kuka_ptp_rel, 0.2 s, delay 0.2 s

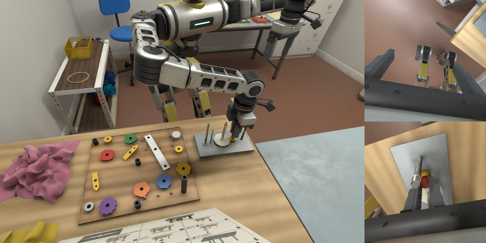R joints 92 25 -103 89 -88 78 -3, 470 -89 64, 0 0 -100, 92 -40 0, 15. L joints 111 49 -87 116 111 -101 69, 362 178 256, 0 0 -100, 0 -100 0, 110. Torso joints 355. Base. Camera 741 -510 571, -59 40 -71, 54 84 2

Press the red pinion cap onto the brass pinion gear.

R: PTP_REL {A1 -0.59, A2 -0.14, A3 -0.30, A4 -0.24, A5 -0.49, A6 -0.56, A7 0.01}
R: GRIP(0.0)
